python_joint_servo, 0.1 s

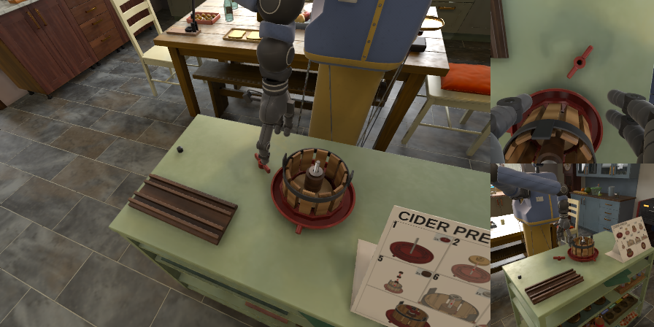R joints 113 31 -113 116 -71 12 -6, 683 -111 151, 1 1 -100, -100 4 -1, 104, tips 0 -68 177, 15 58 178, -15 60 178. Torso joints 670. Camera 1145 64 652, -55 -34 -77, -43 90 -9
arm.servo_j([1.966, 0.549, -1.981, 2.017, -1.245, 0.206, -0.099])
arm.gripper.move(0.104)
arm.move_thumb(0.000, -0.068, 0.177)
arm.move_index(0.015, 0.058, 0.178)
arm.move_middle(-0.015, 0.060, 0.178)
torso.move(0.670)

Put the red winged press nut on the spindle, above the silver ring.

arm.servo_j([1.941, 0.601, -2.009, 2.049, -1.235, 0.157, 0.137])
arm.gripper.move(0.086)
arm.move_thumb(0.000, -0.059, 0.177)
arm.move_index(0.015, 0.046, 0.178)
arm.move_middle(-0.015, 0.049, 0.178)
